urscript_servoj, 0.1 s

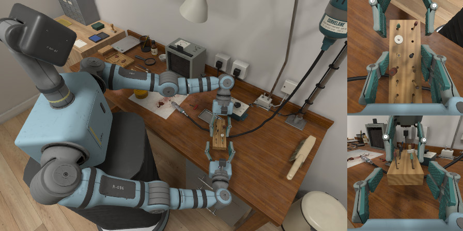R joints 43 -1 32 88 -77 75, 525 26 93, 19 98 -7, 98 -19 0, 85. L joints 67 0 27 32 -100 83, 537 89 106, -11 -52 -84, -98 19 1, 57. Torso joints 309. Camera 335 -406 846, 0 64 -77, 100 -6 -5
servoj([0.7455, -0.0246, 0.5537, 1.5389, -1.3514, 1.3097]) # right
rq_move(75) # right
servoj([1.1768, -0.0047, 0.4740, 0.5602, -1.7434, 1.4557]) # left
rq_move(133) # left
set_torso([0.309])

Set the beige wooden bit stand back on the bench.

servoj([0.7451, -0.0235, 0.5532, 1.5401, -1.3524, 1.3086]) # right
servoj([1.1684, -0.0025, 0.4949, 0.5625, -1.7528, 1.4645]) # left
rq_move(153) # left
